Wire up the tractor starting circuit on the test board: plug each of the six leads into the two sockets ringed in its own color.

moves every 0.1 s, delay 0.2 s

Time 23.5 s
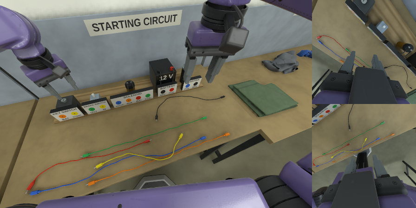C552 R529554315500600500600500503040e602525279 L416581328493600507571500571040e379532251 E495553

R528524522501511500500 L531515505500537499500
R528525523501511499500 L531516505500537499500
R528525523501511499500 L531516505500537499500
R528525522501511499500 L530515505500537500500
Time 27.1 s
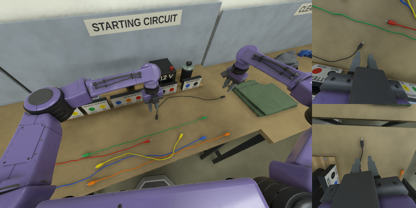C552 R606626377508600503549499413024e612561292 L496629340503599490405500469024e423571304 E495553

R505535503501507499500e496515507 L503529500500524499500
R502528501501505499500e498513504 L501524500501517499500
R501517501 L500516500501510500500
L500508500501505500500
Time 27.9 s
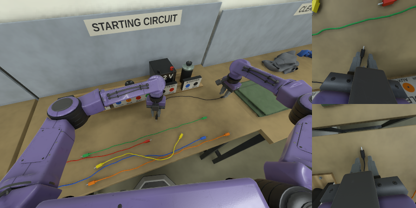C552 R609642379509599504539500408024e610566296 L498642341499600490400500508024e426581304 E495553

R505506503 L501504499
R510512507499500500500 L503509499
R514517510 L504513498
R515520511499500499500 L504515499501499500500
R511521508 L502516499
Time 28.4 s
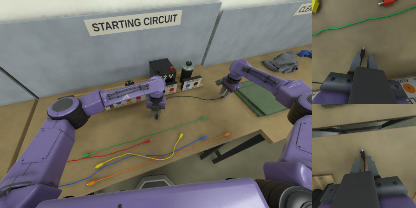C552 R611644380509600503539500408024e608568298 L499643340499600490400500508024e427582304 E495553

R506521505 L501516500
R502517502 L500514499
R502515500 L500510500
L501507501
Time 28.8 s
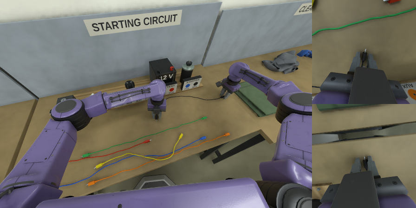C552 R614649383510600503539499408023e605571301 L500648340499600491400500507024e428584304 E495553

hold
hold
R501515500498500500476 L502505503499500500476
hold
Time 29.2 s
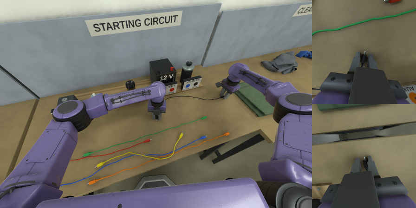C552 R615649384509599504539500408024e605571303 L500649341499600492400500507024e428584305 E495553

hold
L502505503
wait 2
R501508500499500500500 L501502501
R500501500500500500510 L500500500498500500510
R500499500500500500506 L500499499498500500506
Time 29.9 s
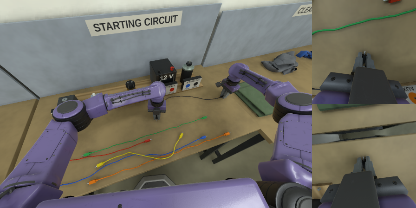C552 R615649384509599504539500408013e605571303 L500649341500600492400500507013e428584305 E495553

hold
hold
R498499500 L498499501
R493499497 L500499504
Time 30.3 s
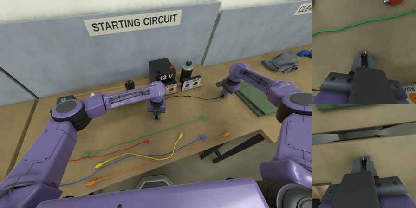C552 R614649382509600503539500408019e605570300 L499649339499600490400500507019e426584304 E495553

R489499494 L500499508
R489500495 L501500507
L500500505
hold
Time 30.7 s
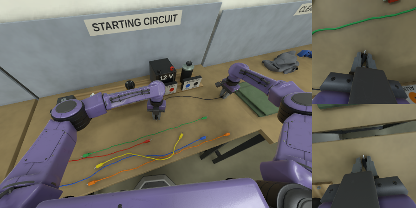C552 R612649382509599504539500408019e607569299 L499649341499599490400500507019e427584304 E495553

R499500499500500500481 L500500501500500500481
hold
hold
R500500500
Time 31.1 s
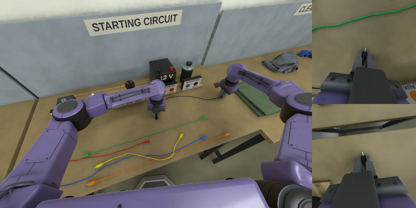C552 R611649381509599504539500408013e607569299 L499649341500599490400500507013e428583304 E495553

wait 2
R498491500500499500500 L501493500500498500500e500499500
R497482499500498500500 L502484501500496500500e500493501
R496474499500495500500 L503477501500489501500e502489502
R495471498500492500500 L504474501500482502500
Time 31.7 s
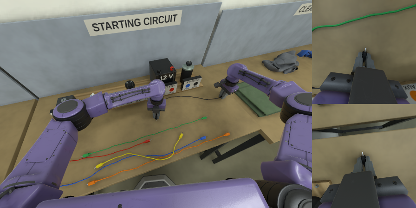C552 R610647381509599504539500408013e607568298 L499647342500599490400500505013e428583304 E495553

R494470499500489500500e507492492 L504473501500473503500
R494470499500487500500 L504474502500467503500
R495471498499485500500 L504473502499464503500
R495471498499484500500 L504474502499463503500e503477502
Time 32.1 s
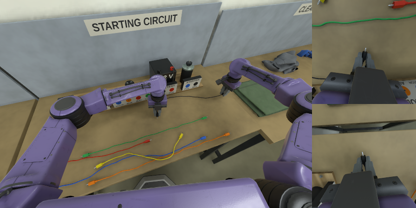C552 R609639381509599505547500412014e610565296 L500640342500599490401498485014e429577305 E495553

R494471497500484500500 L505473501498462503500e505477500
R493471496500484500500 L505474501498462503500e505479500
R491471495500484500500 L506474500498462503500
R490472494500484500500 L507474500498462502500
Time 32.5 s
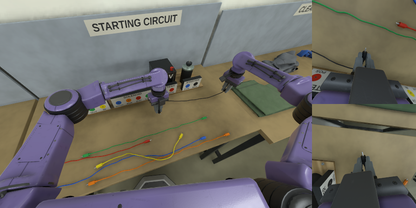C552 R607630380508599506561500421013e612562294 L502632343501599489415495448013e430570305 E495553

R489474492500484500500 L508474499497462502500
R487475490500484500500 L509474499497462501500
R485479486499484500500 L511475497497462501500e505479497
R483482484499484500500 L514477496497462501500e507481497
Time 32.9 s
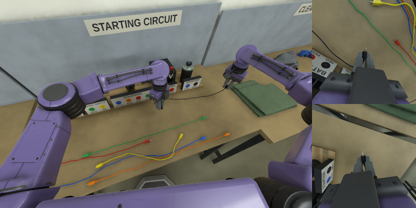C552 R604621378507599508574500433013e614559291 L504624343503599487444491418013e432562305 E495553

R480486483499484500500 L517481494497462501500e509482497
R478489483500484500500 L520484495496462501500e511483496
R476492486500484500500 L522489500496462500500e514487497
R473496490500484501500 L521493507497462500500e516491498
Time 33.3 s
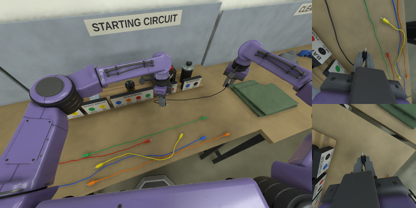C552 R599615373506599508585500447013e616558287 L509616341508599486482488402013e434556304 E495553

R471499496499484501500 L518498515497462499500e516496499
R470502500499484500500 L514502520497462499500e515500500
R471504505500483500500 L510507524497462499500
R471506508500483500500 L506510524497462498500
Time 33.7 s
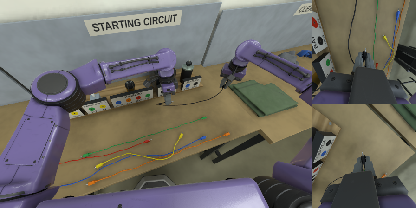C552 R589614371504600509593500465013e616558287 L515615345514598487528483405013e439554303 E495553

R474509511500484500500 L504512524498462498500
R476512513500484500500 L502514523498462498500
R479515515500484500500 L501515523498462498500
R482517517500484500500 L499517523498462497500e500504501
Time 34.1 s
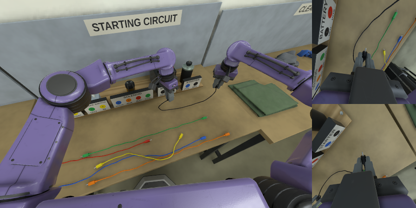C552 R582616373502600509598500480013e613557291 L517618351520598490559480422013e442554303 E495553

R484519517501484501500 L498518522499462497500e498504501
R486519518501484501500 L497519521499462497500e497504501
R488521518501484500500 L496518520499462497500
R490521518500484500500e485513515 L495518520499462497500
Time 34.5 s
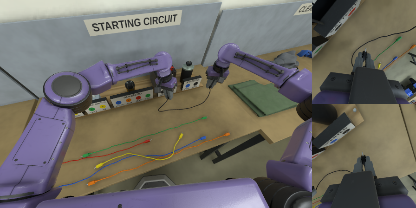C552 R576622378500600509600500497013e608560296 L517623358525597498585477453013e442555303 E495553

R491522518500484500500e485515514 L495519520500462497500
R492522518500484500500 L495519520500462497500
R493522518501485500500 L494520519501465497500
R493522518501487500500 L494519518501468497500
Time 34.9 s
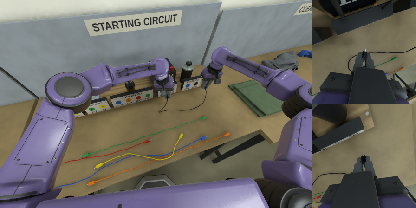C552 R573628384498600509599500515013e603564302 L516629365527596507596474492013e443556303 E495553

R494520516501490500500 L494518516501475498500
R495517514500492500500 L495516514501482498500
R497511509 L496511510500489499500
R498506505 L498506505
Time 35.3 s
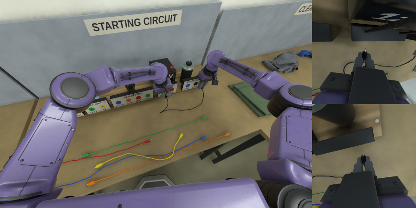C552 R571635389497600509596500528013e598567306 L514635370525595517593471524013e445556303 E495553

hold
L500500500
hold
hold
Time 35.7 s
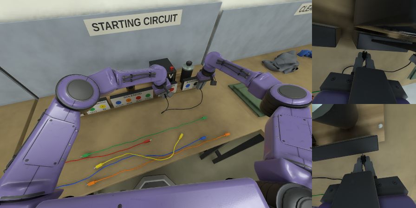C552 R570637391497600509595500532013e596568307 L513637372525595519591470530013e446557303 E495553

R498501503 L499500503
R497501506 L498501506
R497501508501500500500 L497501509501500500500
R497500509 L496501510
